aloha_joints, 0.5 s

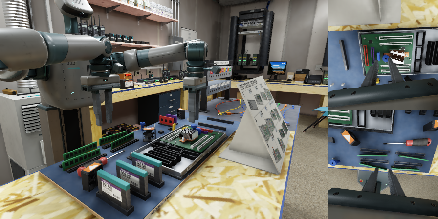R joints 94 28 -82 136 -81 94 -71, 391 -84 109, 0 0 -100, 0 -100 0, 32. L joints 103 37 -101 102 99 -85 -108, 610 186 100, 0 0 -100, 16 -99 0, 32. Torso joints 635. Camera 993 -475 325, -61 75 -24, 78 63 0
[1.797, 0.647, -1.761, 1.772, 1.733, -1.481, -1.876, 0.25, 1.639, 0.487, -1.439, 2.373, -1.412, 1.643, -1.246, 0.25, 0.635]

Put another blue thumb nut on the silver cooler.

[1.882, 0.977, -1.783, 2.097, 1.741, -1.523, -1.879, 0.25, 1.636, 0.198, -1.470, 2.179, -1.460, 1.624, -1.188, 0.25, 0.635]
